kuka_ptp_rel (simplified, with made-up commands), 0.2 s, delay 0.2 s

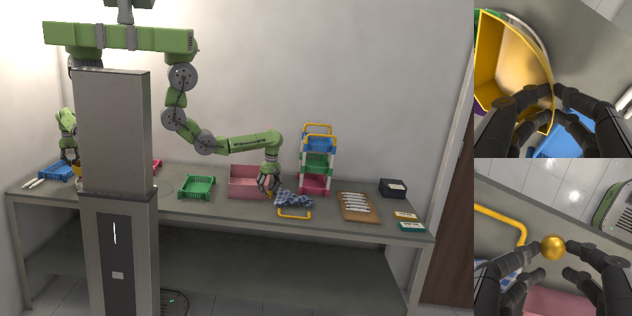R joints 70 -13 50 61 138 121 -46, 220 -574 905, 0 0 -100, -43 90 0, 27, tips 18 -21 147, 18 22 147, -18 19 145, -18 -17 145. L joints 46 -16 48 65 41 -119 -68, 346 467 889, 1 -1 -100, -47 88 -1, 0, tips 18 5 146, 18 -7 146, -18 -7 145, -18 5 146. Torso joints 841. Base. Camera -1330 -570 1635, 93 9 -35, 12 -99 5

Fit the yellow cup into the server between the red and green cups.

R: GRIP(12.5)
R: SET_thumb({thumb_x 0.0, thumb_y -1.1, thumb_z 0.0})
R: SET_index({index_x 0.0, index_y 1.0, index_z 0.0})
R: SET_middle({middle_x 0.0, middle_y 1.3, middle_z 0.9})
R: SET_ring({ring_x 0.0, ring_y -1.3, ring_z 0.9})
L: PTP_REL {A1 -0.01, A2 0.05, A3 -0.01, A4 -0.05, A5 -0.01, A6 0.02, A7 0.00}
